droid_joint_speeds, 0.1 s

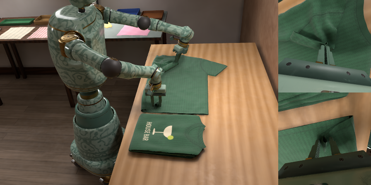R joints 94 38 -116 92 106 -73 165, 493 -222 19, -1 0 -100, -100 0 1, 30. L joints 81 12 -79 26 122 -120 19, 578 245 49, -33 0 -94, 54 82 -19, 4. Torso joints 318. Base. Camera 706 -1519 993, -19 81 -56, 98 17 -10

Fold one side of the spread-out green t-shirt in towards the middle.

[0.01, -0.01, 0.00, 0.01, 0.02, -0.02, 0.01, 0.79, 0.00, 0.00, 0.00, -0.01, 0.00, 0.00, 0.00, 0.94, 0.000, 0.000, 0.000, 0.00]
